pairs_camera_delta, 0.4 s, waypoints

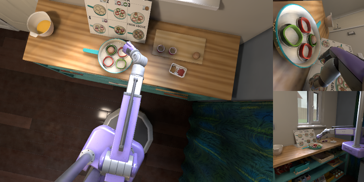R -38 -295 1042, 24 -46 85, -92 -39 5, 41, tips 15 6 122, 15 88 122, 6 36 86, -8 31 77, -18 31 68. Base. Camera 1105, 0 -8 -100

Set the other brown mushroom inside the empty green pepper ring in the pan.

position x=+153 y=+11 z=-2 rotation rx=+1.9 ry=+1.0 rz=+2.6 grip=-1 thumb thumb_x=+0 thumb_y=+1 thumb_z=+0 index index_x=+0 index_y=+0 index_z=+0 middle middle_x=+0 middle_y=+0 middle_z=+0 ring ring_x=+0 ring_y=+0 ring_z=+1 little little_x=+0 little_y=+1 little_z=+2
